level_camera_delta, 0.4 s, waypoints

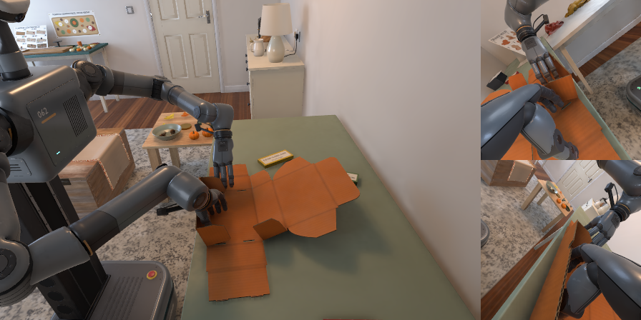R -116 605 633, 23 97 0, 0 0 100, 73, tips 16 2 124, 28 90 125, 6 92 125, -17 91 121. L -102 592 834, 0 100 3, -5 -3 100, 73, tips 17 -2 124, 28 -91 125, 6 -91 124, -17 -91 121. Base. Camera 1406, -3 53 85, 100 6 0

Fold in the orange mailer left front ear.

R498508499497499501503t500500500i501506500m500500500r500500500 L482500448500500499499t500499500i500500500m500500500r500500500 B500500500
